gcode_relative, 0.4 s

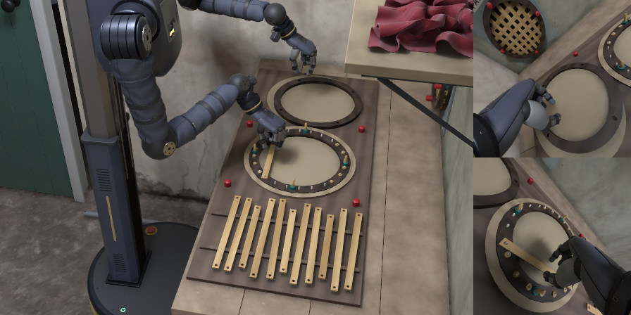R 400 27 57, -1 -14 -99, 100 -9 0, 12, tips 15 28 125, 15 66 125, 7 43 73, -9 40 64, -21 39 58. L 468 362 124, 0 0 -100, -100 6 0, 12, tips 15 -28 124, 15 -66 126, 6 -44 74, -10 -40 66, -21 -39 60. Base. Camera 541 -1525 1285, -12 76 -63, 99 15 -1

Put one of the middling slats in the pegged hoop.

T1 G91 G1 X-11.1 Y-46.5 Z26.5 A0.0 B0.0 C0.0 S11.2
T1 M100 (ring) 0.1 -0.1 1.2
T1 M100 (little) -0.2 -0.1 2.1
T2 G91 G1 X0.0 Y0.0 Z0.0 A0.0 B0.0 C0.0 S11.9
